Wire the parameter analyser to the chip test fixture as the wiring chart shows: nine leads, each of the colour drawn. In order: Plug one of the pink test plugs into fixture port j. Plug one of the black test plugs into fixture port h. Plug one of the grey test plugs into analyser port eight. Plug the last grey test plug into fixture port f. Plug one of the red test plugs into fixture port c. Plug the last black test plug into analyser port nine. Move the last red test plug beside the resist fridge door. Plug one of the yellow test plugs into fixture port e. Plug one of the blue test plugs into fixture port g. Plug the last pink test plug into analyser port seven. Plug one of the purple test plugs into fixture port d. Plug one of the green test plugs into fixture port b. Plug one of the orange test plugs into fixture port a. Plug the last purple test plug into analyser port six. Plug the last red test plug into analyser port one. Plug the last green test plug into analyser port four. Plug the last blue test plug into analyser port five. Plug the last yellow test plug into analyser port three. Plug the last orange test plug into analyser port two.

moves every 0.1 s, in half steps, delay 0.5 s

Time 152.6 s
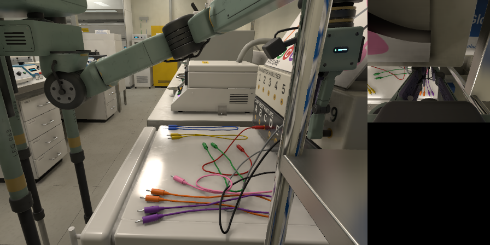C519 R551530337506600500497500400013e498495408

R435480517500492500500e490474549
R420484528500480500500e487474565
R423494543500458502500e485476571
R440504554500438502500
R457512561500428502500e493504566
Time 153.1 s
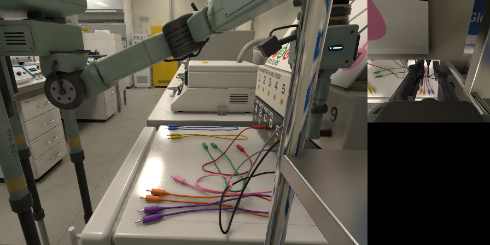C519 R548529337506600500497500400021e498494409

R471514564500428502500
R481520571500426504500
R488524577500428504500
R496528584500428502500e481512571
R504530586500430502500e485524571
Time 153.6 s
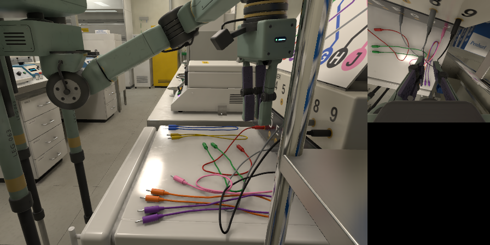C519 R531527347507600502530500405021e494488426

R510534587500432502500e481522569
R516538589500432500500
R520540590502432500500
R524542588500434502500
R532548587500438502500e472512550
